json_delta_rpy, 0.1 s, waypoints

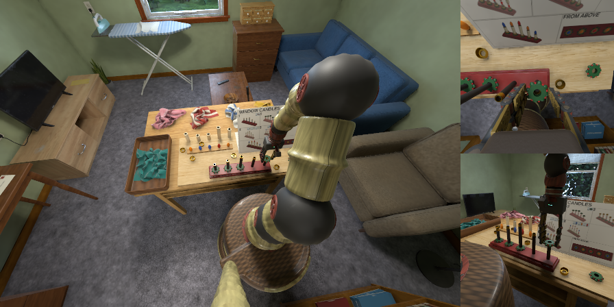R 338 -240 140, 0 0 -100, -34 -94 0, 50. Camera 35 158 926, 46 -23 -85, -45 -89 0

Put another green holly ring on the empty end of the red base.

{"arm": {"position": {"x": 1.2, "y": 0.4, "z": -41.5}, "rotation": {"roll": -0.1, "pitch": -0.4, "yaw": 0.4}, "grip": 0.31}}
